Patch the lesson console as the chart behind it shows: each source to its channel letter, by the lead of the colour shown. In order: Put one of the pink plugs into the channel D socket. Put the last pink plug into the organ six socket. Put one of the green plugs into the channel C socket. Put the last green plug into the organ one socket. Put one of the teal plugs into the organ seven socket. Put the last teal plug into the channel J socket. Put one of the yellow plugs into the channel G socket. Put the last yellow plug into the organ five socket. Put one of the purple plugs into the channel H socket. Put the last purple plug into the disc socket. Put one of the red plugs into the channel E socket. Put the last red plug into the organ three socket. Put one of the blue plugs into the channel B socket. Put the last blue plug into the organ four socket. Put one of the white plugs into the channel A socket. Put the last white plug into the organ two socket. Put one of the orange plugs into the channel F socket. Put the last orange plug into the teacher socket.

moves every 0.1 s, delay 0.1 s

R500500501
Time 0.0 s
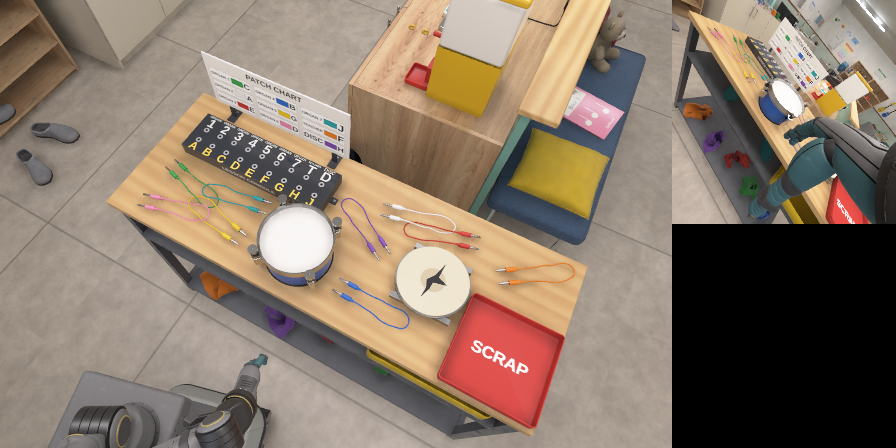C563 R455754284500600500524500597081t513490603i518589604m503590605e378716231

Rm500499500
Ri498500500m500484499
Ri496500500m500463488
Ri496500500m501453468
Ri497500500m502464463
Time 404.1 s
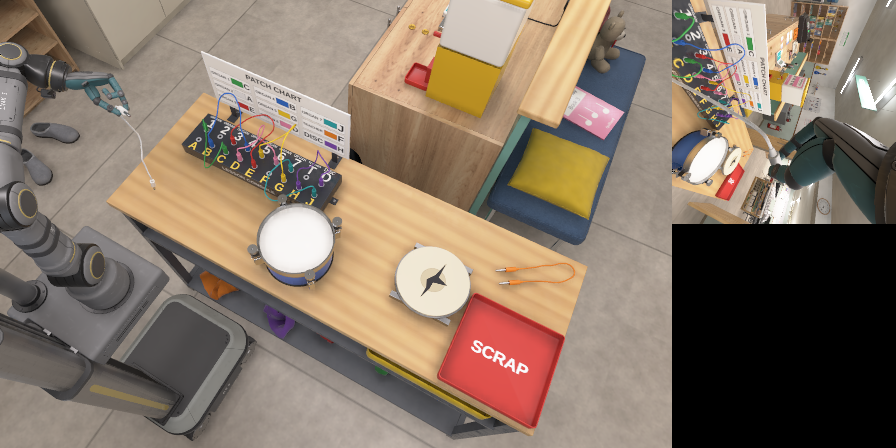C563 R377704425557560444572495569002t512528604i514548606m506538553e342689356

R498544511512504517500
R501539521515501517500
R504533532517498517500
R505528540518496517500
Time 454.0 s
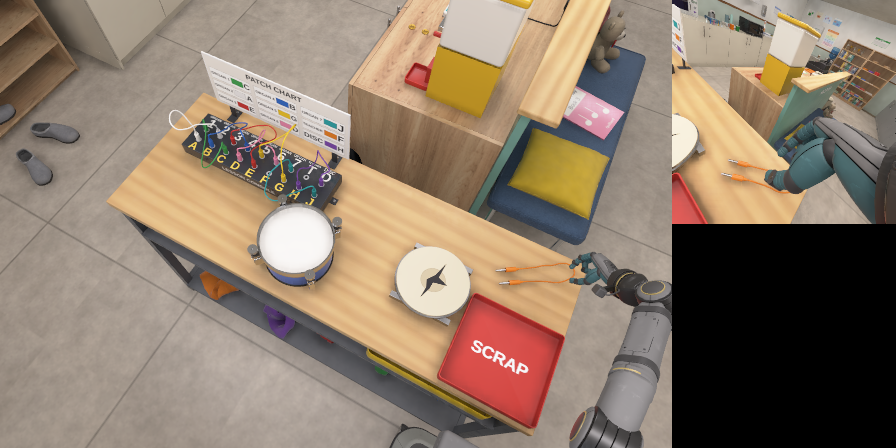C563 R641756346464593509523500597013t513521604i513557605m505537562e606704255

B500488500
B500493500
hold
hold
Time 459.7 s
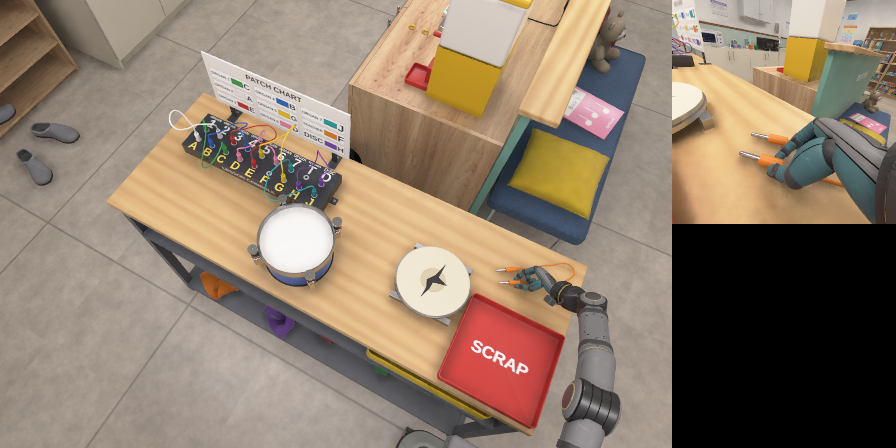C563 R630812361440580507511500599002t513528604i513548605m505537555e623741271

R499468501500503502500t502519493i504482492m500501498
R498459503501505504500t501511497i502489496
R497452505501507506500
R496446508502509508500t501512496
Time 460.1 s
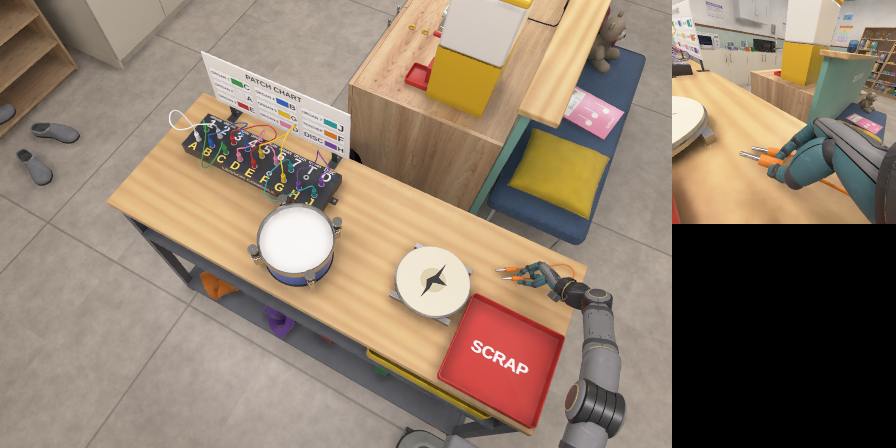C563 R629804362439579509514500599003t513528604i513548605m506538553e622734270

R495442510502511509500
R494439511502512510500
R493438512503513510500
R493437512503514511500
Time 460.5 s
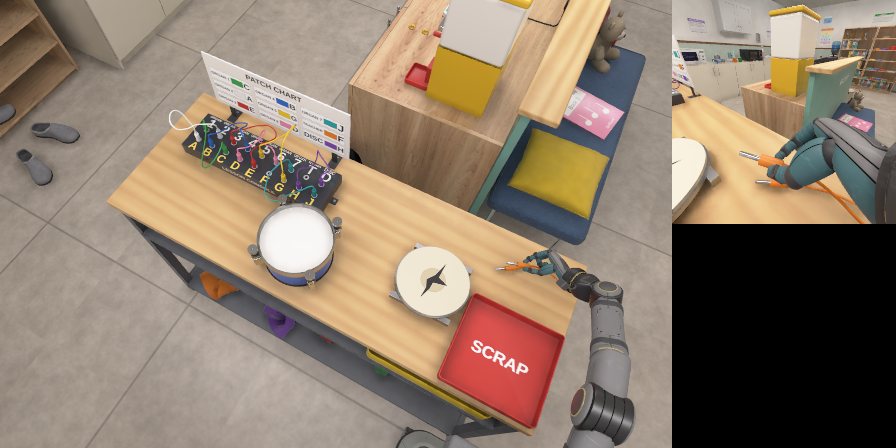C563 R627786365434573517525500597003t513527604i514548605m506538553e620725266

R494437513504514511500e485476490
R494437514504513510500
R494437515505512509500
R495437516505512509500
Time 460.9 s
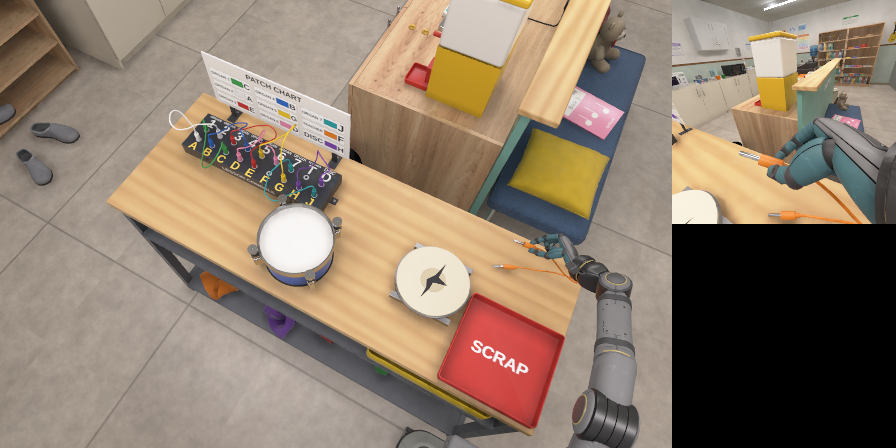C563 R625765370429564530540500592003t513527604i514548605m506538553e616717263

R496437515506512509500
R497438513506512509500
R498438511507511509500t502514495i502487495
R499439509509511508500t502512496i502489496
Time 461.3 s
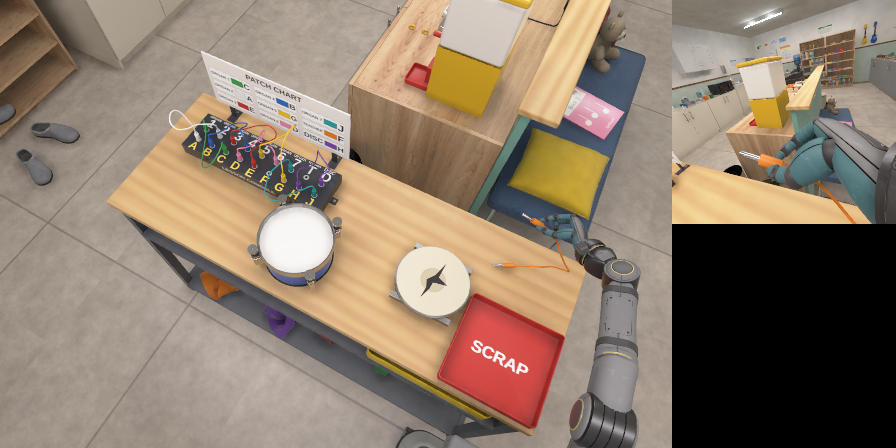C563 R623745375428554543552500586003t513527604i514548605m506538553e612713261

R500440507510510508500
R502441503511510507500
R503442499510509506500
R503444492509507505500
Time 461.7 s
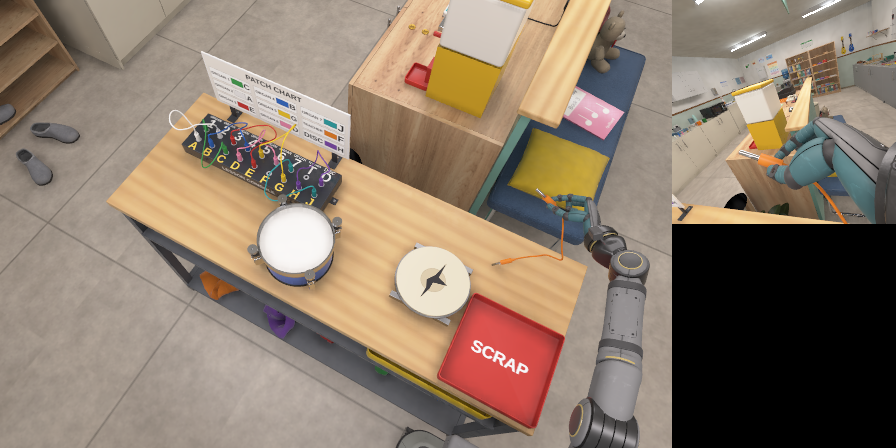C563 R623725378430543557561496579003t514527604i514548605m506538553e610709258

R504445485507505503500
R506447477
R507450470501501500500
R508454461499499499500
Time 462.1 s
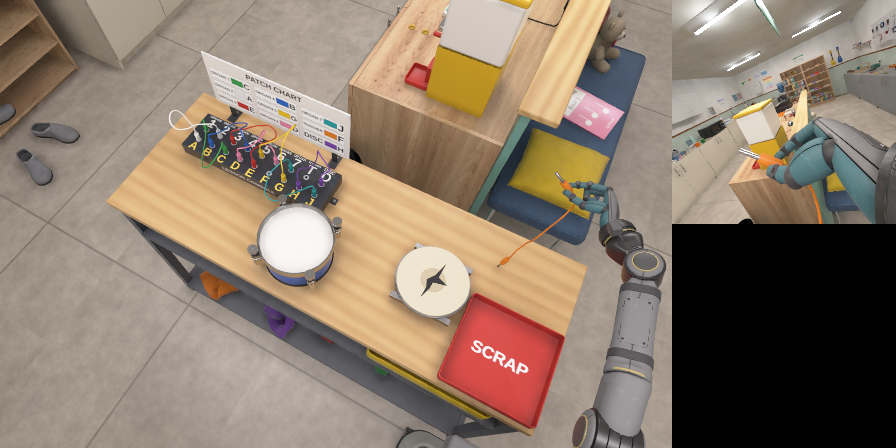C563 R624707375432535565567493574003t514527604i514548605m506538553e608704253

R509457455497497498500
R510460450496496497500
R510463447495496497500t501514495i501487495
R510466445494495498500
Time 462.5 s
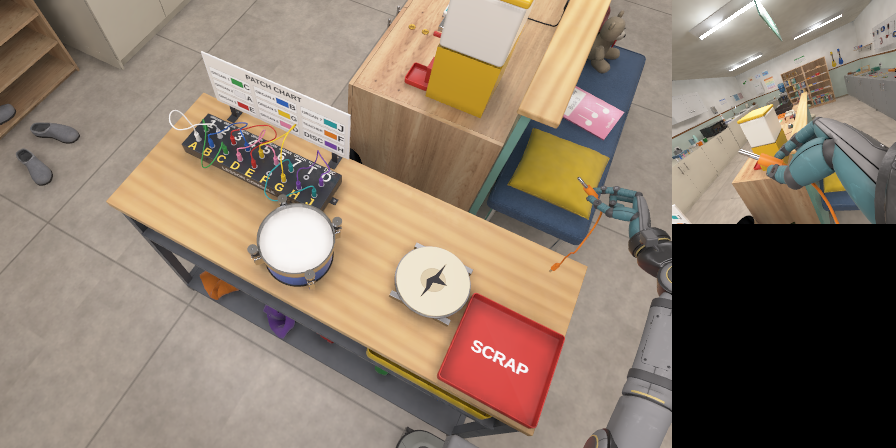C563 R627692361432537562565493576003t514527604i514548605m506538553e607698245

R510468443494495498500t502516494i503485494
R511470442494494498500t502519493i503483493
R511472443495494498500t502521492i503480491
R510475447495494498500t503523490i503477489
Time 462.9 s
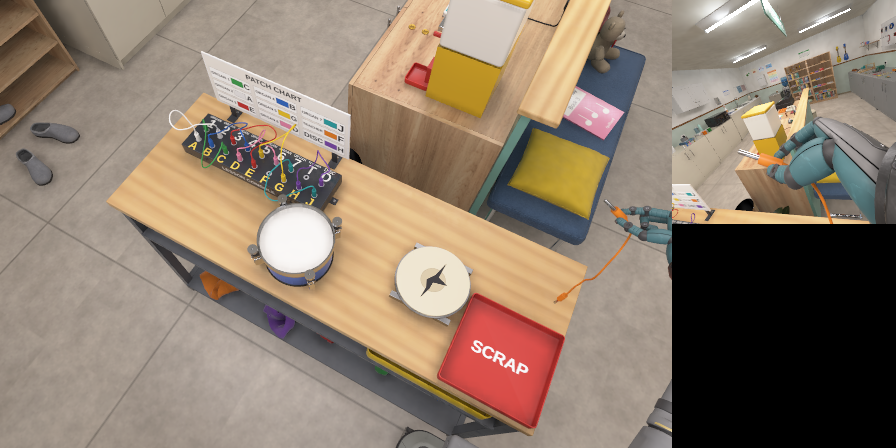C563 R630682343430543556561496579003t514528604i515548606m506538553e606694235

R508477452496495499500t503525488i505475487
R507480459496496499500
R506484466497497499500t503525489
R504489477t502522491i504478489
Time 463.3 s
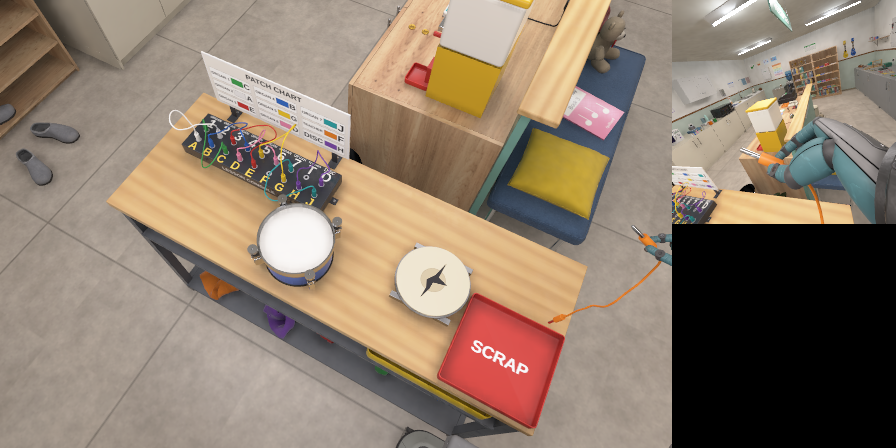C563 R632674327427547550557499582002t514529604i513548605m506538553e606692230

Rt501514495i503485494
R501498496499499500500t501511497i502489496
hold
Rt501512496
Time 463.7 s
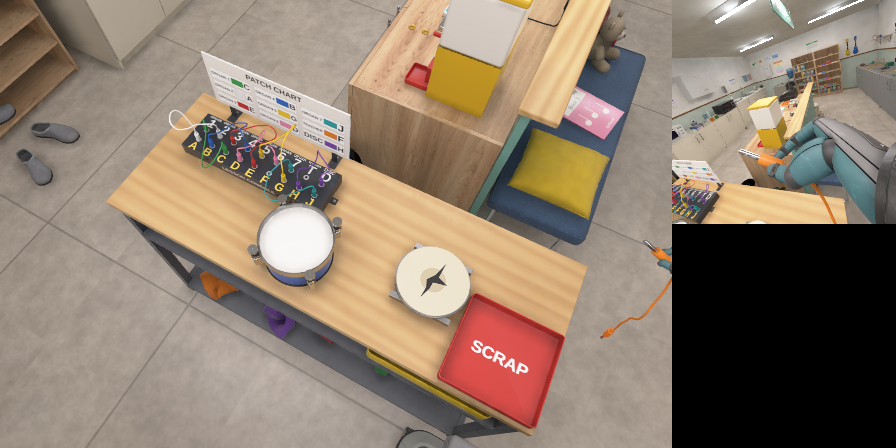C563 R633672321427548548555500583003t514528604i515548605m506538553e606692228

hold
hold
hold
hold
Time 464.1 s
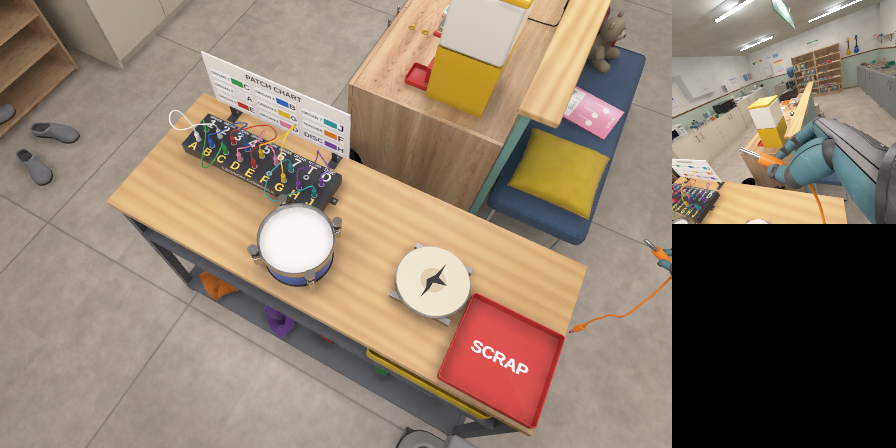C563 R633672321427548548555500584003t514528604i514549605m506538553e607692229

hold
hold
hold
hold
